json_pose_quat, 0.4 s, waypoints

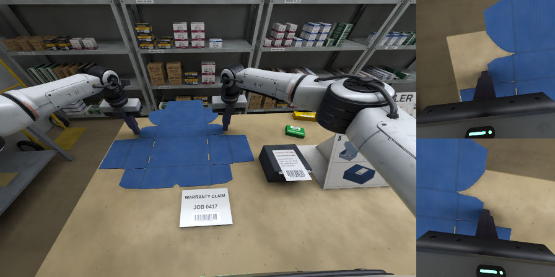R 641 -114 17, 14 -1 -99, 0 -100 1, 0. L 639 295 17, 14 1 -99, 1 -100 -1, 0. Base. Camera 151 -5 450, 70 -4 -72, -6 -100 0
{"right": {"position": [0.641, -0.114, 0.017], "rotation": [0.005, 0.998, 0.000, 0.068], "gripper": 0.000}, "left": {"position": [0.639, 0.295, 0.017], "rotation": [0.007, -0.998, -0.003, -0.068], "gripper": 0.000}, "base": [0.000, 0.000, 0.000]}

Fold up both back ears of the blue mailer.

{"right": {"position": [0.640, -0.100, 0.047], "rotation": [-0.016, 0.997, 0.003, 0.070]}, "left": {"position": [0.639, 0.282, 0.047], "rotation": [-0.019, -0.997, 0.000, -0.071]}}
